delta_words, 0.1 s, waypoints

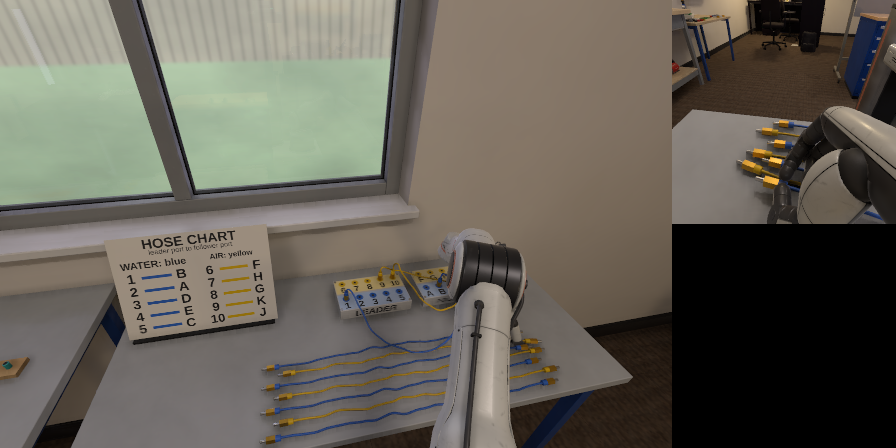R 503 756 560, 53 85 1, 3 0 -100, 0, tips 24 51 156, 26 78 158, 9 61 94, -14 58 84, -30 58 76. Base. Camera 775, 0 56 83, 100 0 0

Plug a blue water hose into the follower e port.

R up 26 tipaway 0t504523487i505479486m500501496r499501497l500501497 B500501500
